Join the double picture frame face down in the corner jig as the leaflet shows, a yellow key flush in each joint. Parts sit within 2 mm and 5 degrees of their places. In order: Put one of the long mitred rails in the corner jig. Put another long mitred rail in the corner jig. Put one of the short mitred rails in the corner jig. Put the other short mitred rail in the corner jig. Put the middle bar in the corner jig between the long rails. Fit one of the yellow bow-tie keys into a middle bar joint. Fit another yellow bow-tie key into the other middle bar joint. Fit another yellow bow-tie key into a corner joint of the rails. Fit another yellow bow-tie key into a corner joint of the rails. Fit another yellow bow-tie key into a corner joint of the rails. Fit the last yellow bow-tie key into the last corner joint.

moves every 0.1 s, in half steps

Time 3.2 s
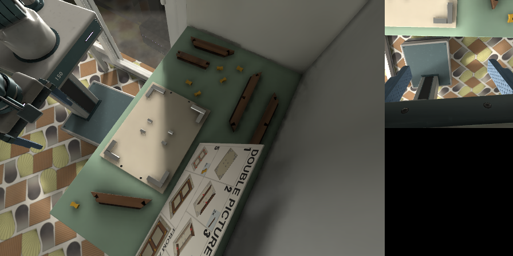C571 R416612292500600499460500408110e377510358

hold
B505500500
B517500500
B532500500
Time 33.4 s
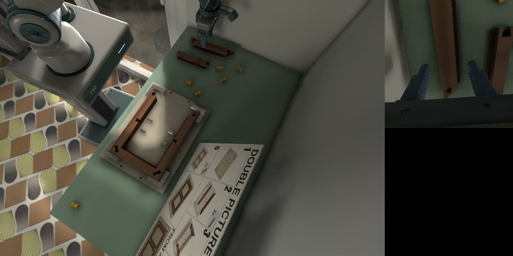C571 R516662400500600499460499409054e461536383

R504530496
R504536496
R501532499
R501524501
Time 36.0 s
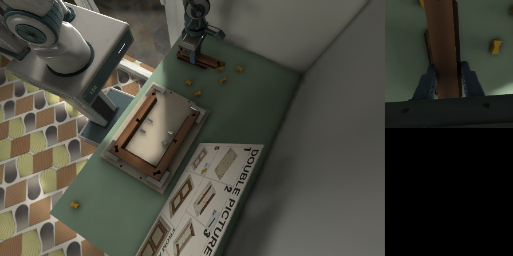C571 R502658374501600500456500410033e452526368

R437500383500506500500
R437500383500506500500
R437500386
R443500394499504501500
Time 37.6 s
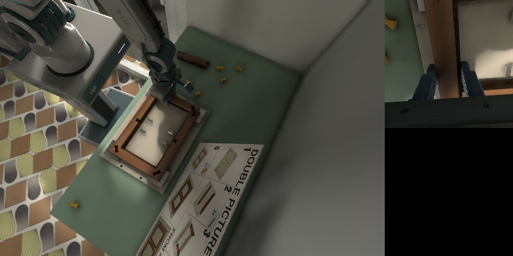C571 R480661334500600499450499413033e444522346

R501520499
R500520500
R500522500
R500520500
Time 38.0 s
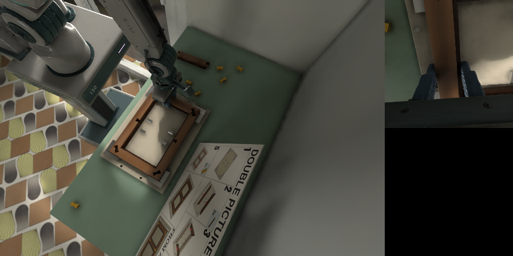C571 R480665333500600499450499413033e448525345

R500514500
R500506500
R500502500
hold
hold
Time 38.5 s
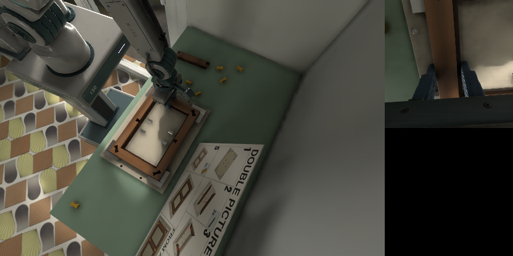C571 R480667333500600499450500413033e449527344

R500502500500502500510
hold
hold
hold
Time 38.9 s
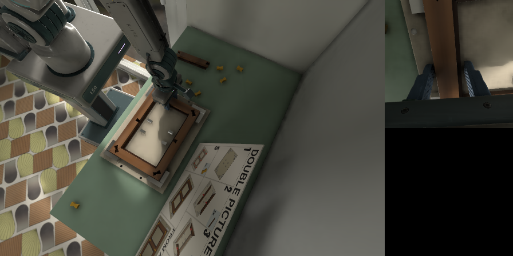C571 R480668333500600500449500414043e449527344

R500492500
R500478500
R501466510500498500511
R508458526
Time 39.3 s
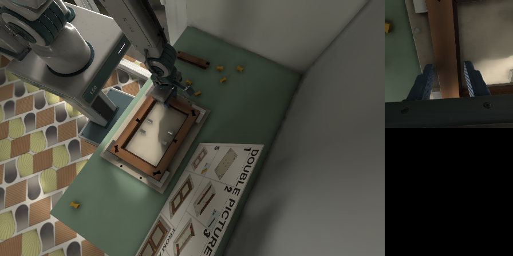C571 R480664334500600499450500413045e446524346

R517464550500498500500
R528482578500496500500
R535496600500496500500
R537500611500496500500
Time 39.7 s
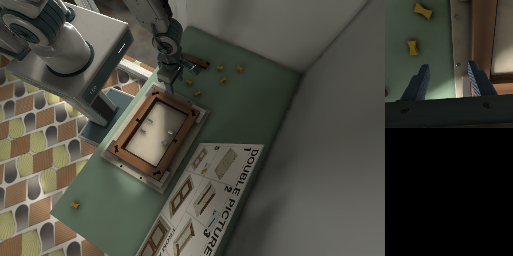C571 R485659347500600499452500412054e445522356

R539500615500494500500
R539500615500494500500
R537500608500496500500
R533502595501496499500
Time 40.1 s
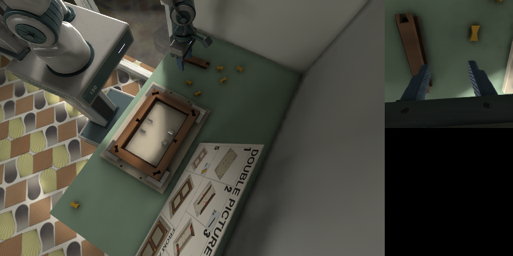C571 R495659374500600499455499411054e450524370

R524506571
R515514541500498500500
R505514517
R503508506
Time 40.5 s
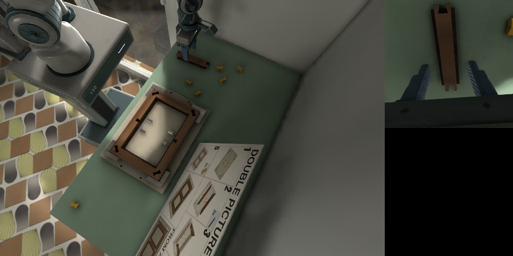C571 R498661385500600499457499410054e453527377

R500502500
hold
hold
R501514499503498500500
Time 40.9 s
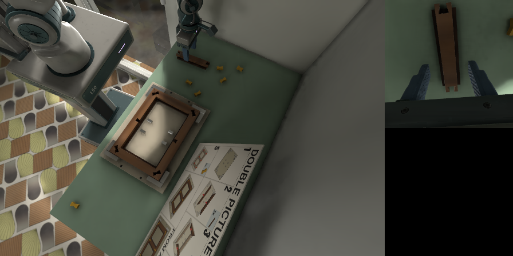C571 R498662385500600499457499410054e453527377

R503530497
R503536497
R500532500
R500524500
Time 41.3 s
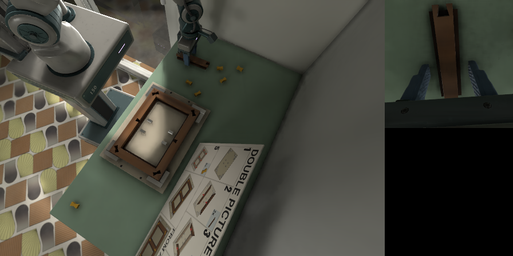C571 R499669385500600500458500409054e458531376

R500516500
hold
hold
R500500500500500500460
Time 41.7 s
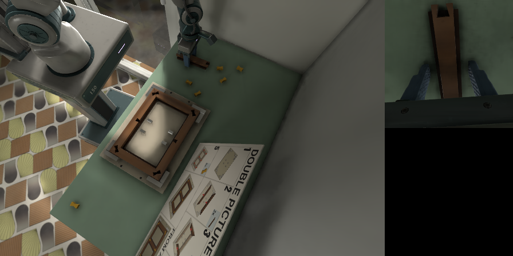C571 R499670385500600500458500409054e459533377

R500500500500500500460
R500500500500500500460
R500500500500500500490
R500500500500500500490
R499500499500500500490
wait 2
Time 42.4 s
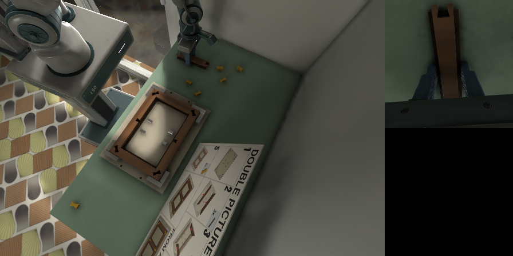C571 R499670385500600500458500409033e460533377

R500500500
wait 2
R500484500
R500466497
R493446484
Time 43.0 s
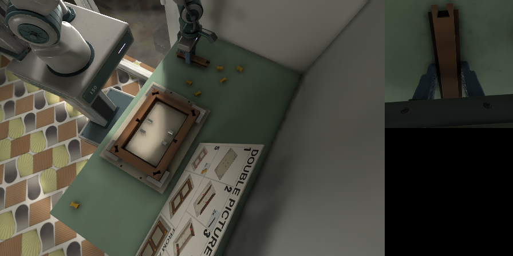C571 R499668385500600500458500409033e457531376

R485438467
R474456436500502500500
R464482407500504500500
R457498389500504500500
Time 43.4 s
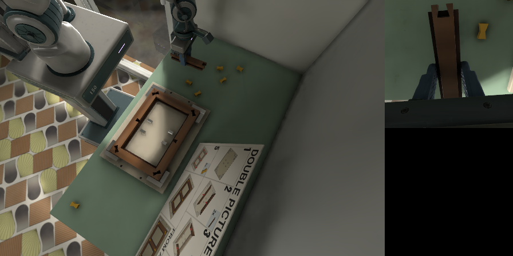C571 R495658374500600500457500410033e448523368

R453500384
R451498383499504501500e476488429
R453500382e476492429
R454500380500504500500
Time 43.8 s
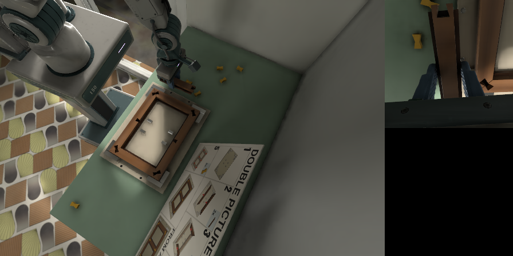C571 R484658349500600500454500411033e443521353

R451500383500504500500
R451498383499504499500
R451500383499504499500
R457500392499504501500
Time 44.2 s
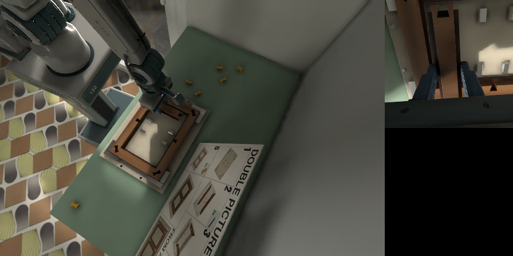C571 R472658321501600500452500413033e436520338

R462500406
R476500437
R486502469500502500500
R495504489
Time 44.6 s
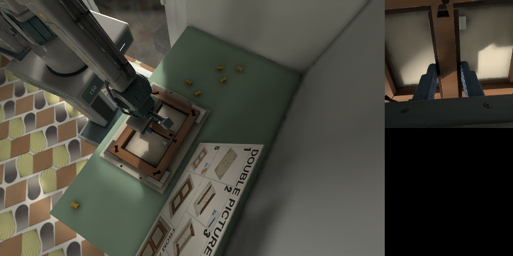C571 R466658306500600500450500413033e432521331

R500506497
R500506500
hold
hold
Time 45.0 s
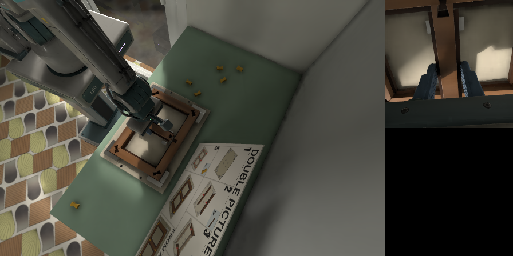C571 R466659306500600500450500413033e433522330

hold
R501506499499498499500
R501514499
R500518500
R500520500
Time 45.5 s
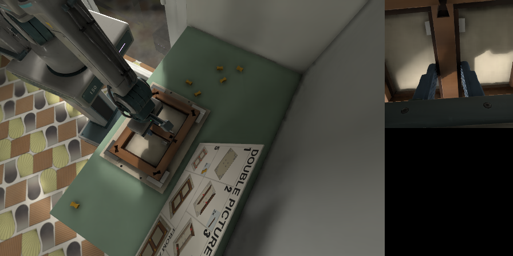C571 R466662306501600499451500413033e434523329

R500522500
R503522500
R501520501
R500514500
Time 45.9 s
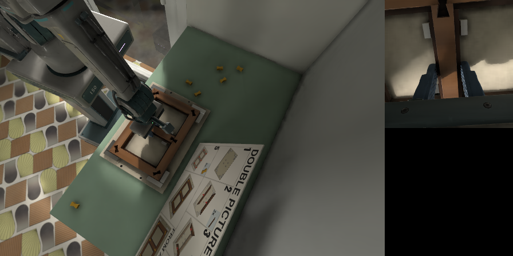C571 R466666306500600499451500413033e438526327

R500508500
hold
R500502500499500499500
hold
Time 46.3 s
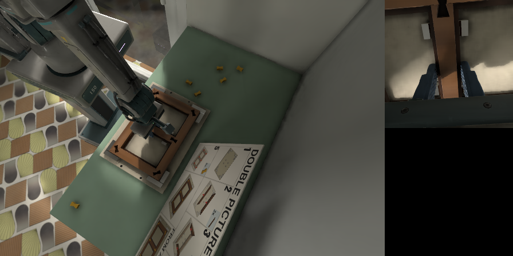C571 R466667306500600499451500413033e438527326

hold
R500502500499500499510
hold
hold
